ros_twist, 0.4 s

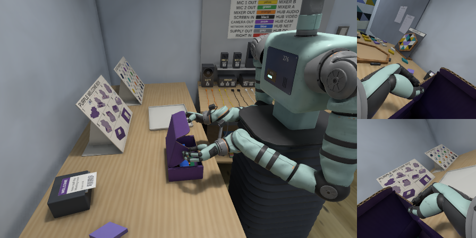R 436 -109 138, 86 45 -24, 47 -88 0, 0, tips 14 32 105, 19 42 106, 4 43 104. L 435 103 139, 87 -44 -22, -46 -89 0, 0, tips 14 -34 104, 15 -44 105, 3 -45 105. Base. Camera 509 670 590, -8 -87 -48, -99 10 -2

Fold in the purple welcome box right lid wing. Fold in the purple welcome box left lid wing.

right_twist: {linear: {x: -0.054, y: 0.012, z: -0.080}, angular: {x: -0.01, y: 0.00, z: 0.08}}
right_gripper: {position: 0.000}
right_thumb: {thumb_x: 0.000, thumb_y: 0.000, thumb_z: 0.000}
right_index: {index_x: 0.000, index_y: 0.000, index_z: 0.000}
right_middle: {middle_x: 0.002, middle_y: 0.002, middle_z: 0.003}
left_twist: {linear: {x: -0.053, y: -0.014, z: -0.081}, angular: {x: 0.00, y: 0.03, z: 0.25}}
left_gripper: {position: 0.000}
left_thumb: {thumb_x: -0.004, thumb_y: -0.002, thumb_z: 0.001}
left_index: {index_x: 0.000, index_y: 0.000, index_z: 0.000}
left_middle: {middle_x: 0.000, middle_y: 0.000, middle_z: 0.000}
cmd_vel: {linear: {x: 0.000, y: 0.000}, angular: {z: 0.000}}
